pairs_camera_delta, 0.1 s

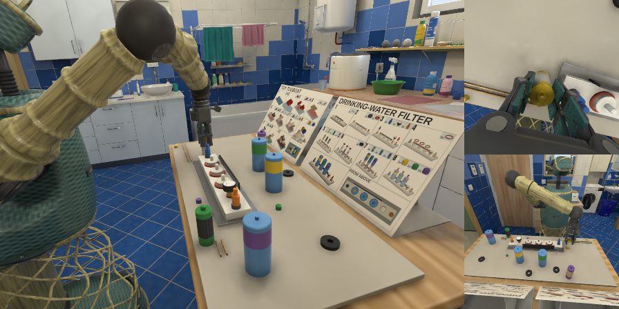R -114 -59 1081, 5 93 37, 28 34 -90, 35. Base. Camera 431, -5 -93 -37

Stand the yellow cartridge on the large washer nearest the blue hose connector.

position x=+0 y=-3 z=-1 rotation rx=+0.0 ry=+0.0 rz=-0.1 grip=-4 | base forward=+0 left=+0 turn_left=+0.0
